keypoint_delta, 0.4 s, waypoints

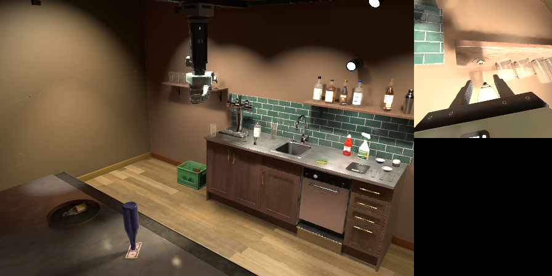R 94 615 4159, 24 50 83, -96 0 27, 56. Base. Camera 1213, 0 32 95, 100 0 0

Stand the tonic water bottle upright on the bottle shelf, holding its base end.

R500500500 B500510512
